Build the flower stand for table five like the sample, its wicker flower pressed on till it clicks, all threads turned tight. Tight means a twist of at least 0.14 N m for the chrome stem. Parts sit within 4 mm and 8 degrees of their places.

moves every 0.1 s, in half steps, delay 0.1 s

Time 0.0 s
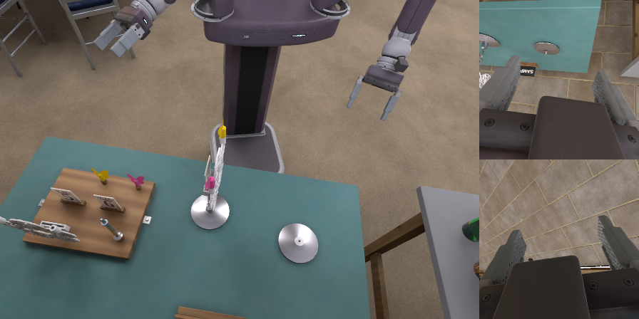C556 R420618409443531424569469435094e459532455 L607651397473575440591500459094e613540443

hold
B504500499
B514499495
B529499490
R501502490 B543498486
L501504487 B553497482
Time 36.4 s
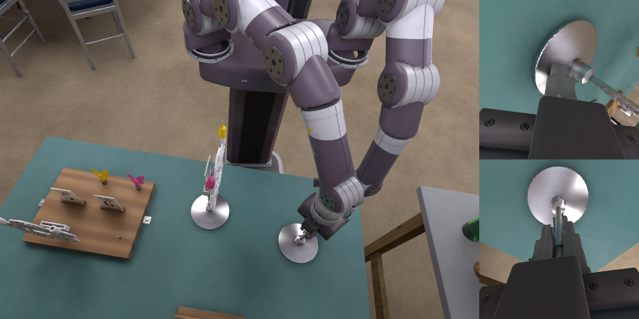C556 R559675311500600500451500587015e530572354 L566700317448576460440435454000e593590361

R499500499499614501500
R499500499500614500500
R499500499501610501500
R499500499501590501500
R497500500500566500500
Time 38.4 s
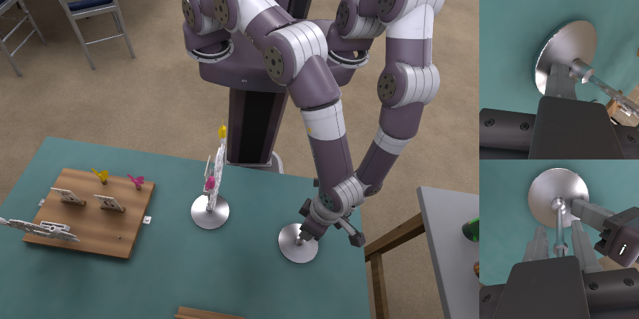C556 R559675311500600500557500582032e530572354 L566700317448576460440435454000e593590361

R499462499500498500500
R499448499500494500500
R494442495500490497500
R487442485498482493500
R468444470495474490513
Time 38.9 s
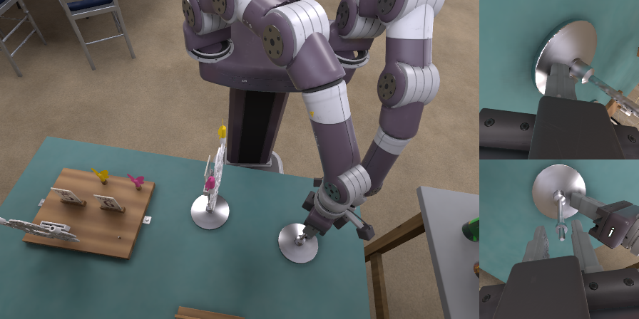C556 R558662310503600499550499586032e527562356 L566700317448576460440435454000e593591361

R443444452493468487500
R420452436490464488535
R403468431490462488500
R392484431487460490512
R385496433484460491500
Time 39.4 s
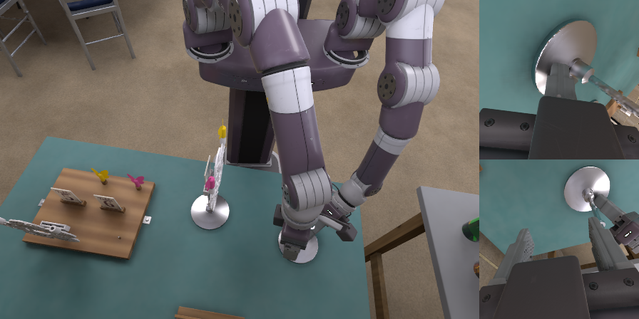C556 R537651295515599493520504598084e510554352 L566700317448576461440435454000e593590361

R383504437481462493500
R381512443481462496500
R378518451479462499500
R376522460477462501500
R373526471477462504500
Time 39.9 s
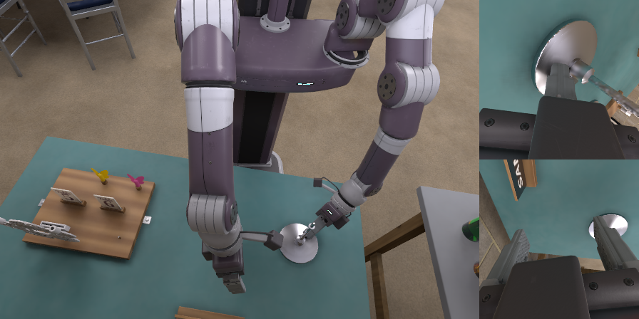C556 R505654281523596483486521597084e490559347 L566700317448576461440435454000e593590361

R374528483478462506500
R373526498478462509500
R373524515479464511500
R374520529481466512500
R377516543482466513500
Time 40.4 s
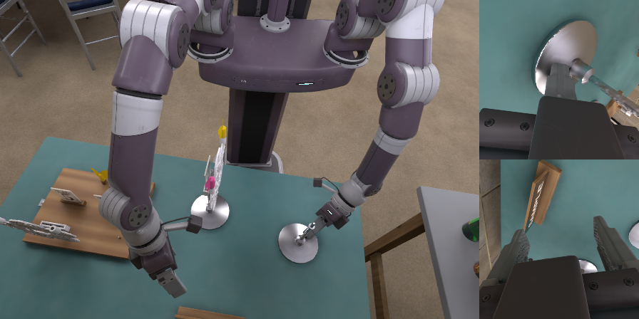C556 R471661282524593472454536582084e471563349 L566700317448576461440435454000e593590361

R381512556483466515500
R384510562482468516500
R387508564482468519500 L499516501501498499500
R387508567482470522500
R386508566482470525500
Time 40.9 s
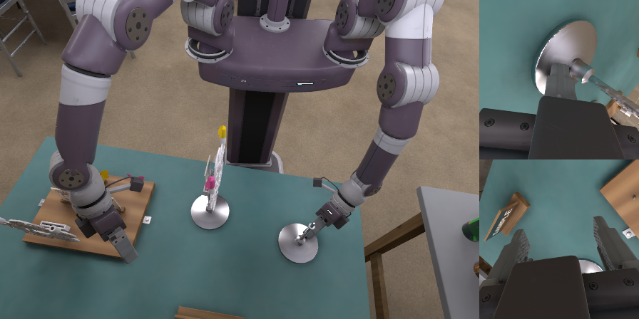C556 R443663296520591465430539560084e457562358 L566700317448576460440435454000e593590361

R385510564481470529500
R383512560481470532500
R380516557481472537500
R383520549483472542500
R388526540487472543500
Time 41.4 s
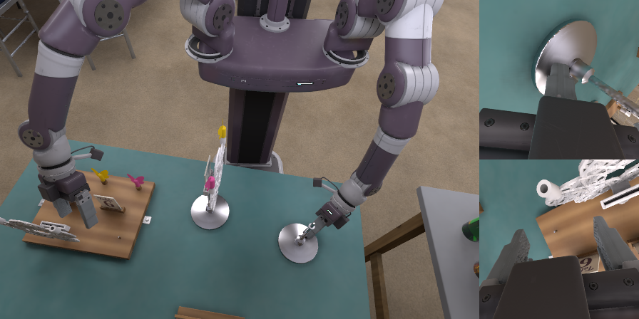C556 R411667312506588452409525533084e444566372 L566700317448576460440435454000e593590361

R407528525491474538500
R435528510494480530500
R463522498495488520500
R484516493498492511500
R497508492499494507500
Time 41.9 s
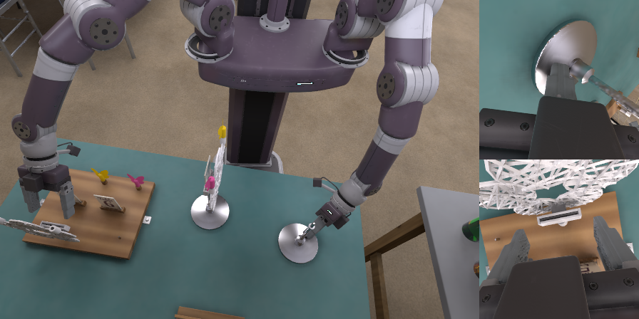C556 R393673317494584446401502515084e438578379 L566700317448576460440435454000e593590361

hold
hold
hold
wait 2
R504498498
hold
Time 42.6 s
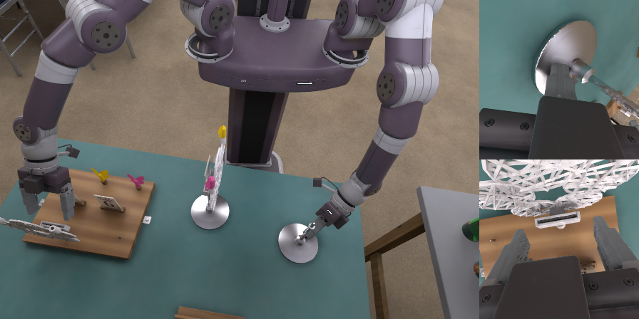C556 R393674316493584446401500513084e438580379 L566700317448576460440435454000e593590361

R504498498
hold
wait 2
R501514490501502501500
R501528482504502501500
R501540476
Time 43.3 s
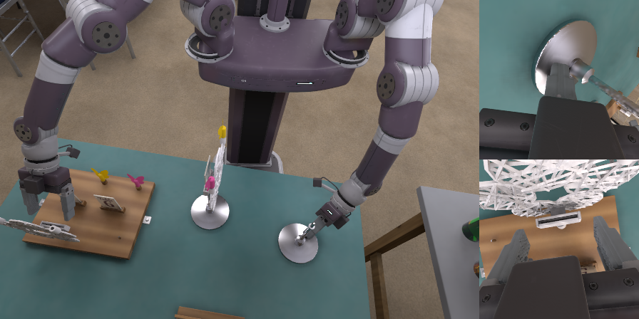C556 R393675316492584446401500513084e438580378 L566700317448576460440435454000e593591361

R499540475
R499532480
R501518487
R501506493
hold
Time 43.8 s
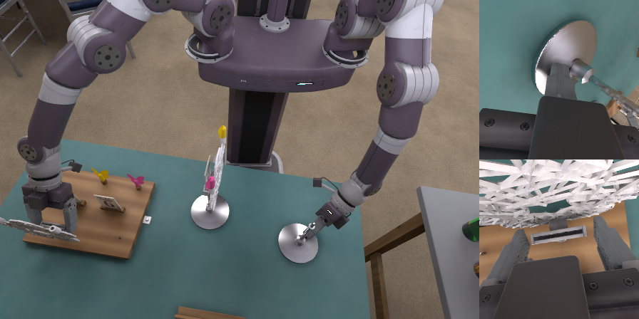C556 R392684310492585447401499513084e437589374 L566700317448576460440435454000e593590361

hold
R503500500500500500468
hold
hold
hold
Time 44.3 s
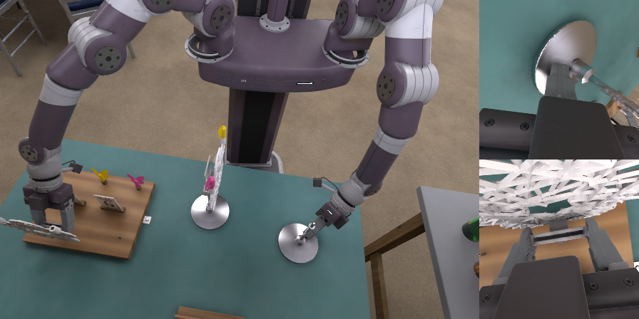C556 R392684310492585447401499513065e437589374 L566700317448576460440435454000e593590361

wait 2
R501484499
R503470497
R504458498
R508456497501502499500
R524452492503502494500
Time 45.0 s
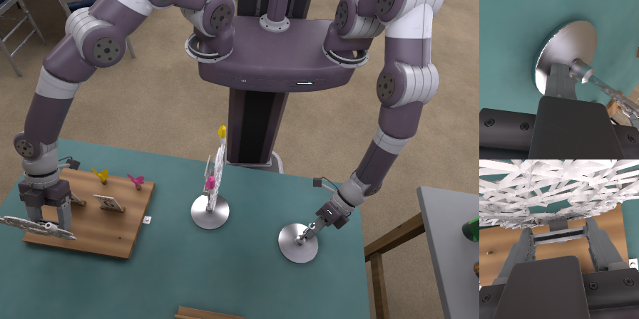C556 R392678310492584447401499514065e437585374 L566700317448576460440435454000e593591361

R543450486507502490500
R573442481511502486500
R598434477515504484500
R612430477518502484500
R617432475517502485500
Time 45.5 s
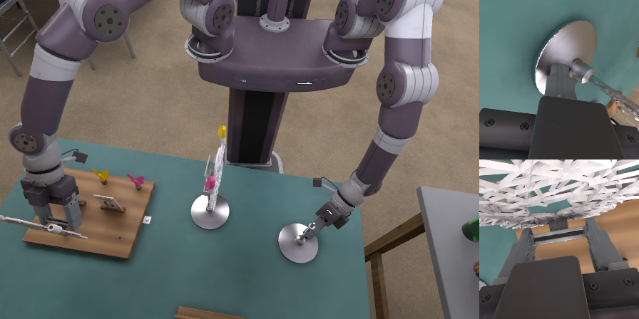C556 R412661306500590456402509518065e447563370 L566700317448576460440435454000e593591361

R615432477515502490500
R614432478515502492500
R614430478514500497500
R612432477511500500500
R611434475509500503500
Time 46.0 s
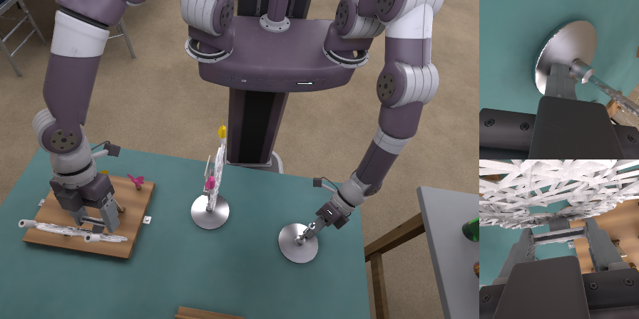C556 R438645301504594466403511521065e460548367 L566700317448576460440435454000e593591361

R612436474506500505500
R614438470503500508500
R616444467500500508500
R619452467497500509500
R622462467496500507500
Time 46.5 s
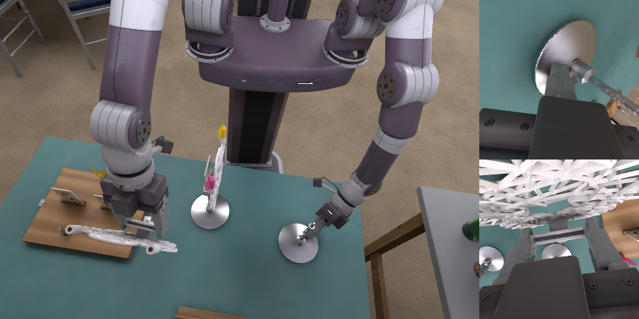C556 R471628293496595468402503522065e481536368 L566700317448576460440435454000e593591361

R625472466493500507500
R626482471492500509500
R628496481490500507500
R630508490492500506500
R629520500490500505500
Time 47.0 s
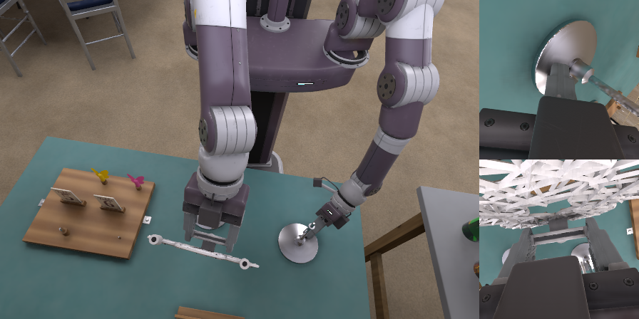C556 R504625288489592462403497523065e499537367 L566700317448576460440435454000e593590361

R628526510490498505500
R624532523489498503500
R618538532489500503500
R613542540487498502500
R609546550487498502500
